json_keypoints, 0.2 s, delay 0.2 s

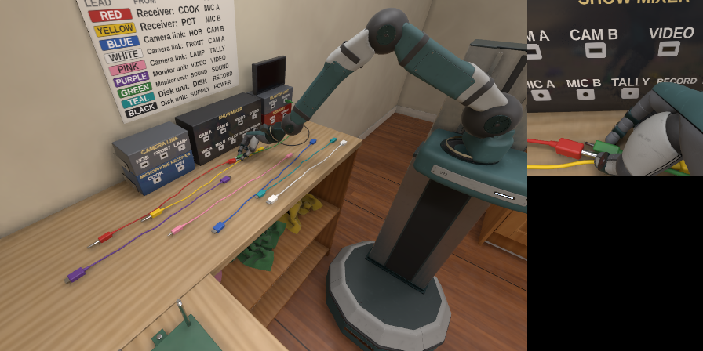R 343 -634 14, 62 -23 -75, -35 -94 0, 4, tips 16 33 124, 16 60 125, 6 44 71. Base. Camera 880 -37 540, -59 -53 -62, -67 75 0
{"arm": {"points": [268.5, -607.0, 104.6, 347.0, -622.7, 14.4, 338.6, -645.3, 14.3], "thumb": [15.7, 32.5, 123.6], "index": [15.6, 59.8, 125.0], "middle": [6.5, 43.6, 70.7]}, "base": [0.0, 0.0, 0.000]}

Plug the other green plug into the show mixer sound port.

{"arm": {"points": [257.7, -589.8, 87.4, 347.9, -620.3, 13.4, 338.5, -640.2, 13.5], "thumb": [15.6, 33.9, 123.3], "index": [15.6, 58.5, 124.6], "middle": [6.4, 43.3, 70.8]}, "base": [-0.1, 0.0, 0.000]}
